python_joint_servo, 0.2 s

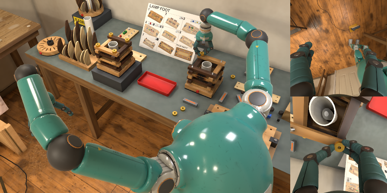R joints 106 73 -96 62 110 -87 -38, 557 -436 183, 0 0 -100, 68 74 -1, 16, tips 0 -17 145, 12 15 146, -12 16 146. L joints -6 137 19 77 135 -95 94, 401 457 358, 0 -1 -100, 0 -100 1, 126, tips 0 75 145, 12 -74 147, -12 -74 147. Torso joints 471. Base. Camera -316 449 1112, 60 -34 -73, -53 -84 -5
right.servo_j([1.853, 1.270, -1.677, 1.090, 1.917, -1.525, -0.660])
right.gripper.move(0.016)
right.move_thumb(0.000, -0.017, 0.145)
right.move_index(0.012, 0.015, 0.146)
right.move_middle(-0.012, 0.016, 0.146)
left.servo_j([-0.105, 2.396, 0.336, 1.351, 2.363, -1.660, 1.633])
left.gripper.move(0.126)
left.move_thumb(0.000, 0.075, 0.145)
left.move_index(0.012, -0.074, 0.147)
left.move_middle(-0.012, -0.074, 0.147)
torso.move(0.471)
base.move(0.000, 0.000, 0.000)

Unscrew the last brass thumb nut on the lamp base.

right.servo_j([1.841, 1.262, -1.661, 1.075, 1.910, -1.535, -1.170])
right.gripper.move(0.001)
right.move_thumb(0.000, 0.000, 0.137)
right.move_index(0.012, 0.003, 0.141)
right.move_middle(-0.012, 0.003, 0.140)
left.servo_j([-0.113, 2.397, 0.337, 1.350, 2.365, -1.657, 1.631])
